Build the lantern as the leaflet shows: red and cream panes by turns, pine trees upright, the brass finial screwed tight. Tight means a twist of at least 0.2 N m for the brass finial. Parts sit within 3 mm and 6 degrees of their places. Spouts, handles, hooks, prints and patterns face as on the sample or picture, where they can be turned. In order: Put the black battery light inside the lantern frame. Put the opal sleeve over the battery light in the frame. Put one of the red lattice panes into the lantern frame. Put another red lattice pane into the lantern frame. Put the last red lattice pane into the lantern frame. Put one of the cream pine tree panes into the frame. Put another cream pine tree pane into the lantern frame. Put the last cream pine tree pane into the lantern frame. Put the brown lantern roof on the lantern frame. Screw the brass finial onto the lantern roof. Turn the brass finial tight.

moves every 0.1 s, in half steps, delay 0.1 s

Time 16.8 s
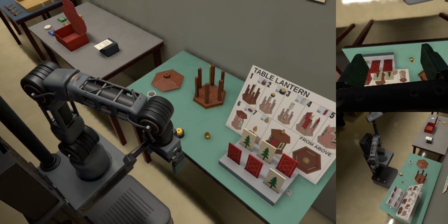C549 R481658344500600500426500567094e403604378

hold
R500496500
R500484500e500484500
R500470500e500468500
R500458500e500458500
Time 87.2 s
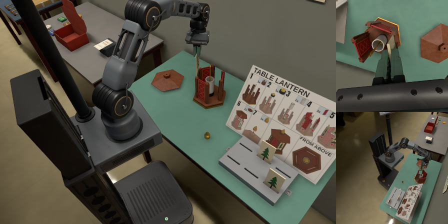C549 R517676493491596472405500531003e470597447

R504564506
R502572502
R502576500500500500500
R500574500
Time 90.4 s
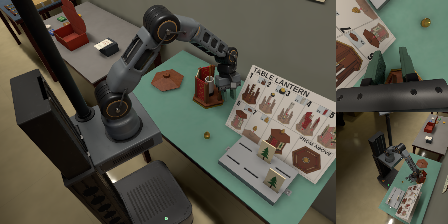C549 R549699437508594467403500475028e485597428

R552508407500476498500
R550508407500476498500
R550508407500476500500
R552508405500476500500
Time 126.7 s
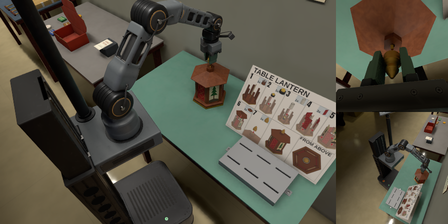C549 R533683491500600500545500411028e475595441

R500516498
R500530498
R500534498
R500526500
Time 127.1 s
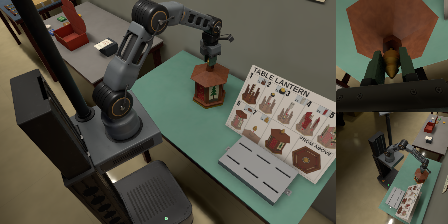C549 R533687491500600500545500411028e476596441

R500520500
R500518500
R500510500
R500504498
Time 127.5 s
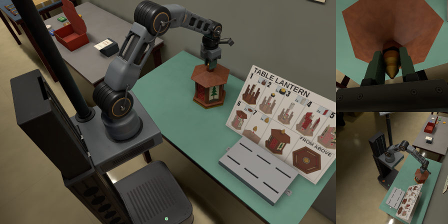C549 R533691491500600500545500411028e477598443

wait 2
R500504498500534500500
R500504498500570500500
R500504498500594500500
R500504498500606500500
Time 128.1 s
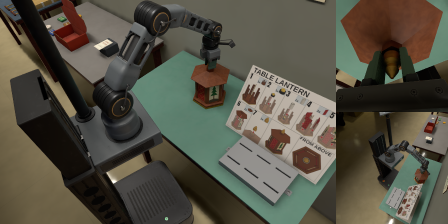C549 R533691491500600500523500403028e477598443

R500504498500614500500
R500504498500616500500
R500504498500614500500
R500504498500614498500
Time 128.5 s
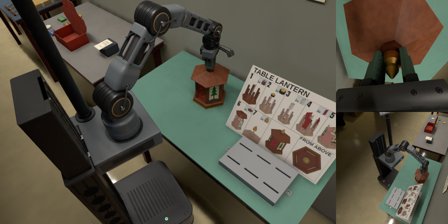C549 R533691491500600500455500410028e477598443

R500504498500616498500
R500504498500616500500
R500504498500616500500
R500504498500614498500
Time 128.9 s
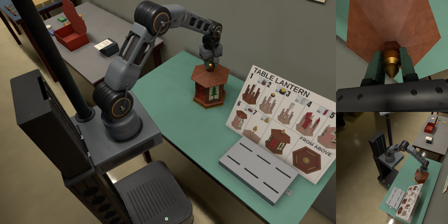C549 R533691491500600500402500483028e477598443

R500504498500614498500
R500504498500616498500
R500504498500614498500
R500504498500614498500
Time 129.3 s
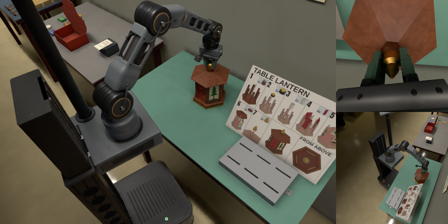C549 R533691491500600500415500552028e477598443

R500504498500614498500
R500504498500616498500
R500504498500616500500
R500504498500614500500
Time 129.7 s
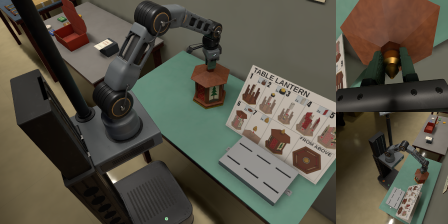C549 R533691491500600500492500600028e477598443

R500504498500614500500
R500504498500616500500
R500504498500616500500
R500504498500614500500
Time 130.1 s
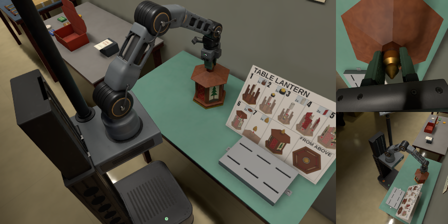C549 R533691491500600500567500574028e477598443

R500504498500616500500
R500504498500614498500
R500504498500614498500
R500504498500610498500
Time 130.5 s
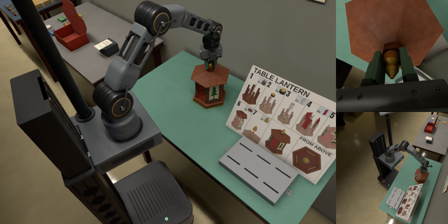C549 R533691491500600500600500500028e477598443

R500504498500586500500
R500504498500554500500
R500504498500526500500
R500504498500510500500
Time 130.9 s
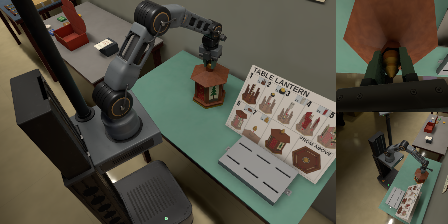C549 R533691491500600500582500443028e477598443

hold
hold
R500504498500500500510
R500504498500500500509
hold
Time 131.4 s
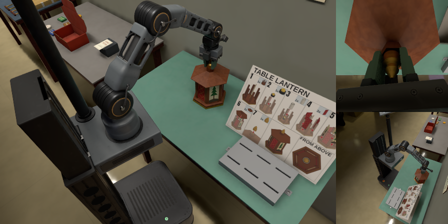C549 R533691491500600500579500439028e477598443

hold
hold
hold
R500500500500496500500
R500500500500470500500
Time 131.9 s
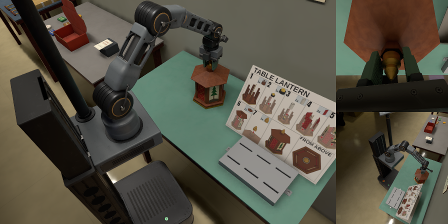C549 R533692490500600500579500439037e477598443

R500500500500438500500
R500498500500414500500
R500498500500400500500
R500500500500394500500
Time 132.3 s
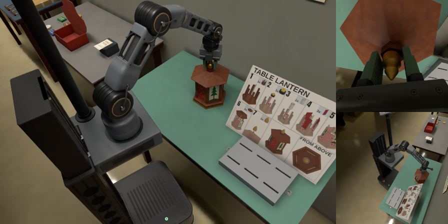C549 R533692490500600500597500474037e477598443

R500500500500394500500
R500500500500394500500
R500500500498394500500
R500500500498394500500
